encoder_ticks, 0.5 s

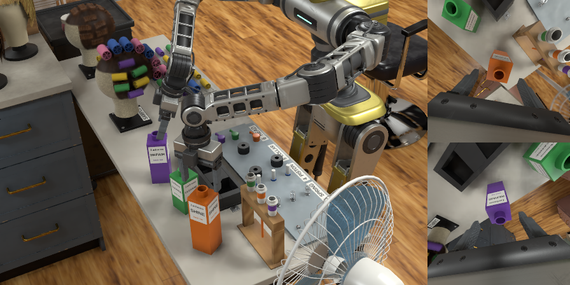R joints 106 8 -128 79 -87 61 -86, 555 -74 968, 31 -15 -94, 43 90 0, 84. L joints 96 32 -106 58 -78 82 -122, 579 259 1001, 0 0 -100, -55 84 0, 84. Torso joints 470. Base. Camera 1038 1428 1979, -32 -76 -57, -90 44 -7
3259,2144,597,2941,1056,2738,1073,84,3144,2411,837,2713,1158,2977,661,84,470,0,0,2048

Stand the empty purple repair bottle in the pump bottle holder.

3210,2137,599,2896,1030,2725,1061,84,3145,2411,837,2714,1158,2977,662,84,469,0,0,2048
